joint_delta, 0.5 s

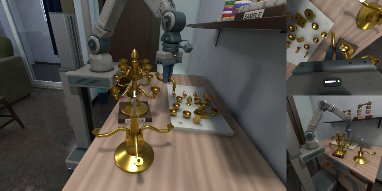R joints 22 30 -18 98 11 53 1, 481 -305 231, 0 -1 -100, -71 -70 1, 11. Torso joints 576. Base. Camera 439 -885 439, -9 89 -45, 99 12 3

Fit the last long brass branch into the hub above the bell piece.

R600574432399566552625489
